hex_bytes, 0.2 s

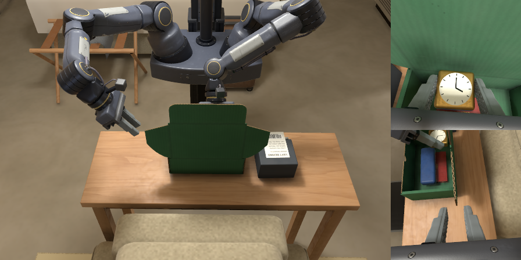R -184 736 710, 57 82 -1, -2 0 -100, 24. L 59 830 744, 0 71 -71, -100 0 0, 55. Base. Camera 958, -1 72 69, 100 1 0

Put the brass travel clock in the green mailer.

7F67FF7FB800800800C8D7329149267E77FE82995E800800800
